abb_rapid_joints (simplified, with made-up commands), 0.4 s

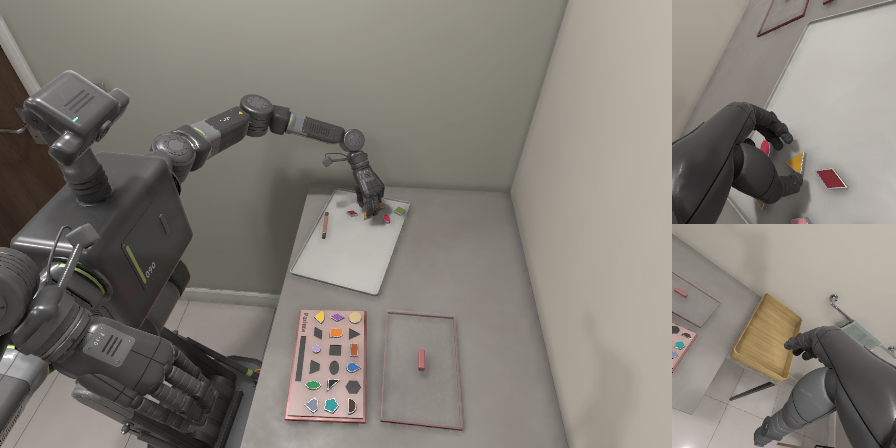R joints 126 74 -66 116 -81 110 -137, 312 -338 499, 0 0 -100, 100 0 0, 96, tips 15 -12 123, 21 106 124, 4 106 125, -13 107 122, -28 104 102. L joints 57 74 -77 64 130 -55 -78, 440 516 45, 0 -1 -100, -67 74 -1, 37, tips 15 -21 124, 24 -73 126, 6 -72 126, -10 -40 66, -21 -39 59. Torso joints 346. Base. Camera 590 -538 1019, -17 70 -70, 98 19 -4
T_ROB_R: MoveAbsJ [125.6,74.0,-65.9,115.5,-80.6,110.1,-136.9], v10, fine, tool0;
T_ROB_R: g_MoveTo 96.0;
T_ROB_R: Set_thumb [15.0,-12.0,123.1];
T_ROB_R: Set_index [21.1,105.6,124.2];
T_ROB_R: Set_middle [4.0,106.3,125.3];
T_ROB_R: Set_ring [-12.5,106.7,121.6];
T_ROB_R: Set_little [-28.1,104.4,102.2];
T_ROB_L: MoveAbsJ [57.2,73.6,-77.1,63.8,130.3,-54.7,-78.2], v10, fine, tool0;
T_ROB_L: g_MoveTo 36.6;
T_ROB_L: Set_thumb [15.3,-20.9,124.4];
T_ROB_L: Set_index [23.7,-72.7,125.6];
T_ROB_L: Set_middle [6.1,-72.3,125.6];
T_ROB_L: Set_ring [-9.8,-40.2,65.9];
T_ROB_L: Set_little [-21.0,-39.1,59.4];
Set_torso [345.7];
Set_base [0.0,0.0,0.0];

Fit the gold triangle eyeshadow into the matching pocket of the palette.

T_ROB_L: MoveAbsJ [56.2,71.1,-76.4,58.8,131.3,-58.1,-84.5], v50, fine, tool0;
T_ROB_L: g_MoveTo 36.5;
T_ROB_L: Set_thumb [15.2,-21.0,124.4];
T_ROB_L: Set_index [23.9,-73.2,125.6];
T_ROB_L: Set_middle [6.1,-72.4,125.6];
T_ROB_L: Set_little [-21.6,-39.2,59.1];
Set_base [0.1,0.0,0.0];
